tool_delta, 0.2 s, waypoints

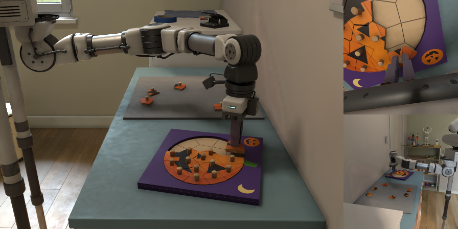R 153 400 795, -1 100 0, 43 1 90, 10. Base. Camera 1229, 0 38 92, 100 1 0

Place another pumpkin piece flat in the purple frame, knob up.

R500499504500499500490 B500500500
